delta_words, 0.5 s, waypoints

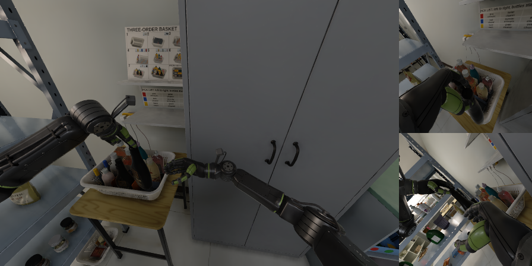R -110 391 361, -83 8 -55, -55 -3 83, 63, tips 15 8 124, 21 85 125, 4 86 125, -12 86 122, -28 88 109. L -272 301 442, 28 92 29, 72 0 -70, 23, tips 16 -27 124, 25 -64 126, 6 -65 126, -10 -43 56, -22 -41 51. Base. Head -7 30. Camera 1438, 0 50 87, 100 0 0

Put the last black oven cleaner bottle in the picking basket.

R right 0 open 1i501501500m500500500r500500500l500500500 L left 23 down 12 away 32 ccw 20 close 15t502480494i498511497m500509496r500500500l501501501 B500500500
